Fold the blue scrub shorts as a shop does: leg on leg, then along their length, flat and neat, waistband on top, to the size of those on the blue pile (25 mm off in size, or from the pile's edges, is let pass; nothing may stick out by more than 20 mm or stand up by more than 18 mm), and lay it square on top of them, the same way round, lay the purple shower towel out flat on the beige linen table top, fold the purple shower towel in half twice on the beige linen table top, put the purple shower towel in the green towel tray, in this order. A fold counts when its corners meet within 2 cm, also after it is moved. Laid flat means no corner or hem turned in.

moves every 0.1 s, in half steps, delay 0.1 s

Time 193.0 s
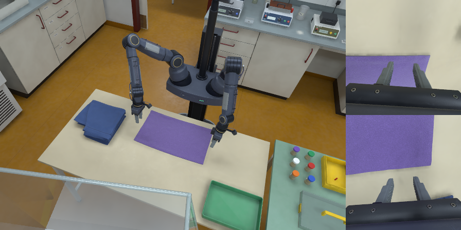C550 R456831507500598481465482408042e445723578 L577831463480597485468479408042e586706510

R499518437518500501500 L456518449515500485500
R502528440517500499500 L460530454515500485500
R503532448515500500500 L465536461512500488500
R503534457512498501500 L470536467510500489500
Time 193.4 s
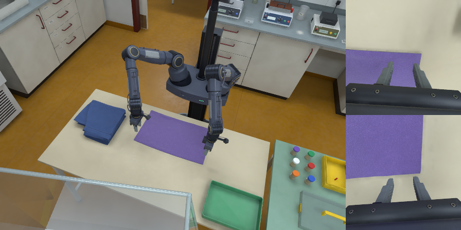C550 R455835493501600495465496406042e446734562 L567835451493600497465495406042e565720509

R503528466509500500500 L478530475508500492500
R502522475506500499500 L483522481507500495500
R504514483504500500500 L489516485505502496500
R502508490503500501500 L494510492
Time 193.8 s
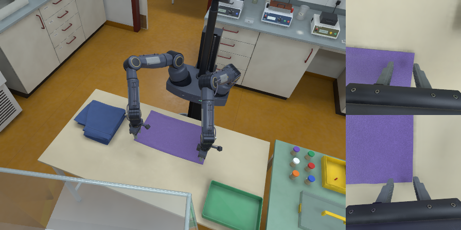C550 R456842485502600503465503406042e449743551 L561842445500600504465504406042e560733504

R500502496 L498504496500500500500
R500500500500500500500 L500500500
hold
L501498502500500500500
